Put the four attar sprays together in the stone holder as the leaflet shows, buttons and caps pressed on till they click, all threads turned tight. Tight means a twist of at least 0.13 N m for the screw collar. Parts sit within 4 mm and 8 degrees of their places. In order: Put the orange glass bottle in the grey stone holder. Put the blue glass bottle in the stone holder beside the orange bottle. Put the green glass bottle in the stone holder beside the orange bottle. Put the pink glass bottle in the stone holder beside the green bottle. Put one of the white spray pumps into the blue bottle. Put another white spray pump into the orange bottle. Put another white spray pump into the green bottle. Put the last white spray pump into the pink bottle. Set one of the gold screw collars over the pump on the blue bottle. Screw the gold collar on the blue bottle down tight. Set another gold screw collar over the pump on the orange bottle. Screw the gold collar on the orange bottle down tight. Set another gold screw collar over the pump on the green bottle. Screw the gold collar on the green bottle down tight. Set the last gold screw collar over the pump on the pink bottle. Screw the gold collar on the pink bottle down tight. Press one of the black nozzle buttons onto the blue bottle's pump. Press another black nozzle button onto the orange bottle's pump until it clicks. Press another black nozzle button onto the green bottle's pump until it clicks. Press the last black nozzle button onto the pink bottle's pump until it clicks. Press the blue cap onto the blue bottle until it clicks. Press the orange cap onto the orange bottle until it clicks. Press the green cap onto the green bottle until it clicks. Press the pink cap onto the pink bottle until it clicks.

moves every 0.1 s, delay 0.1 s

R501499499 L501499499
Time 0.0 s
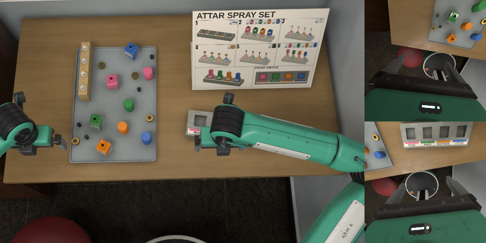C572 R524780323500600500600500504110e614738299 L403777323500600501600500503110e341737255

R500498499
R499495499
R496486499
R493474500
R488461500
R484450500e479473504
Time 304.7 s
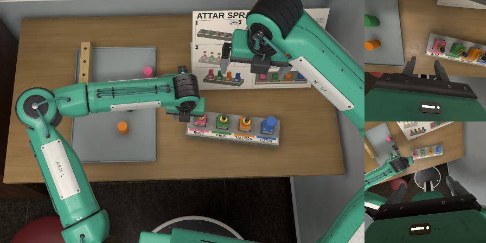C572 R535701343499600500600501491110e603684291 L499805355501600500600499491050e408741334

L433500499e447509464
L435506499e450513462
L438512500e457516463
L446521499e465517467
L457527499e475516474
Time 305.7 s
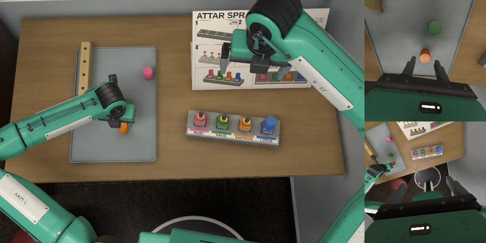C572 R535701344500600500600500491110e604684291 L450821355501600499600499491050e372753306

hold
L501499499
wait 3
L502499499
L503499499
hold
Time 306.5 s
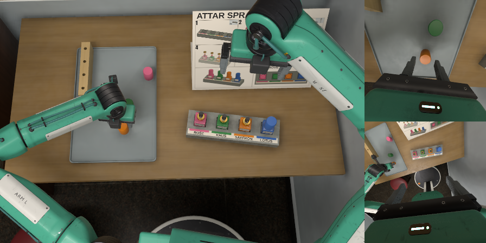C572 R535701343500600500600500491110e603684291 L450822355500600499600500491050e372753306

hold
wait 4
L500504498501500500500
L500510498
L500516498501500501500
L500518499
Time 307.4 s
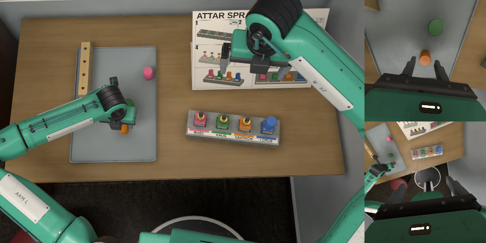C572 R535701343500600500600500491110e603684291 L450825355500600500600500491050e372754306

L501516499
L501513499
hold
hold
L500499499
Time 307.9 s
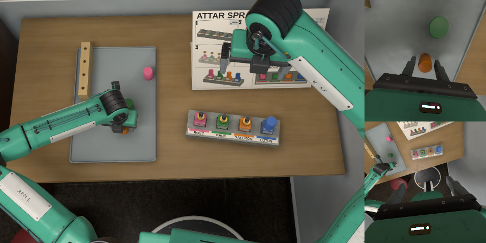C572 R535701343500600500600500491110e603684291 L450832355500600500600500492050e373757307

L500499499500500500472
hold
L501499499
hold
hold
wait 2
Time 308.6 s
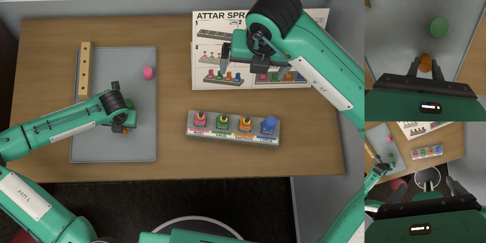C572 R535701343500600500600500491110e603684291 L450832355500600500600500492033e372757307

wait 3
L501496499
L503491499e503494503
L510480499e504490505
L520470499e511487512
L533462500e518484520
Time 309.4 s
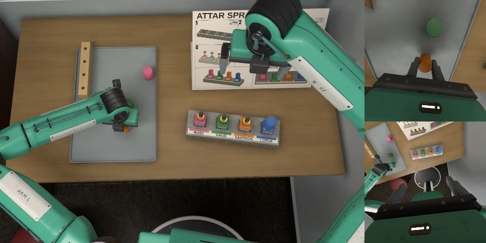C572 R535701343500600500600500491110e604684291 L453826354500600501600500492033e373755308

L545458501e528481529
L556458501e538477535
L563462500e547477538
L566472500e551481537
L567483501e557487536
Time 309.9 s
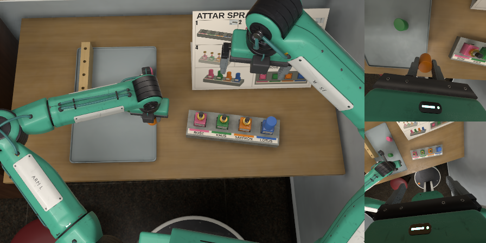C572 R535701343500600500600500491110e603684291 L483805355499600500600501492033e395742327

L567492501e557491532
L567497500e560495529
L567500500e561498525
L567500501e563500521
L567500501e563501516
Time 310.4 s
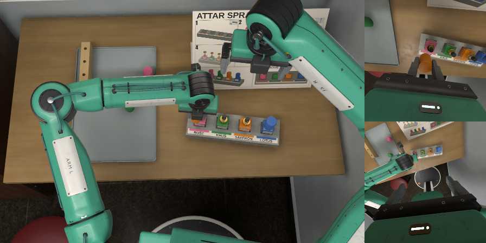C572 R535701343500600500600500491110e603684291 L515804356499600500600501491033e421739339

L565500501e562501511
L560500501
L554499501
L542500501
L529500501
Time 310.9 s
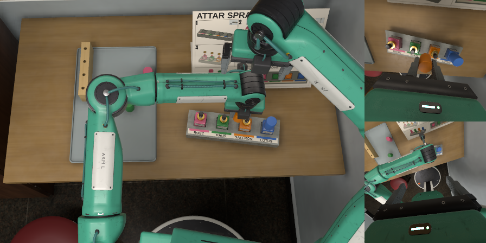C572 R536701343499600500600501491110e603684291 L547804356499600499600501492033e453740345

L515502501501500499500
L506505500
L501506500
L500504499
hold
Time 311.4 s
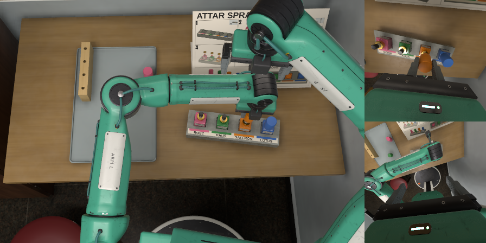C572 R535701343499600500600501491110e603684291 L553806357500600500600500492033e461742345

L499500499
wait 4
L499499499
L498499499
hold
hold
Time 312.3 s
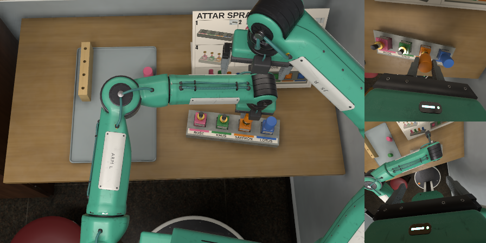C572 R535701343499600500600501491110e603684291 L553806357500600500600500492033e461742345

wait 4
L499505498
L499510498e501504501
L499514498e501505501
L499514499
L499510499
